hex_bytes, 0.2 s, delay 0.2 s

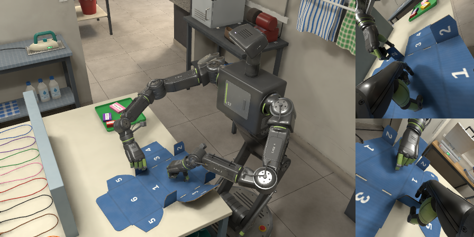R -186 1135 1138, 1 100 -1, 58 -2 -82, 15, tips 17 25 107, 17 68 108, 6 43 75, -10 40 66, -21 39 60. L -3 1170 1100, 0 100 0, 88 0 -47, 41, tips 15 -9 116, 15 -86 118, 6 -44 74, -10 -40 66, -22 -39 60. Base. Camera 1180, 0 60 80, 100 0 0

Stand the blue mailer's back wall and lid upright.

800800800800800800E5180E8287E88117B47E98007FF7EF8018027EC8067FF7F2800800800800800800BBB8008008007FD813800800800800800800800800800800800800800
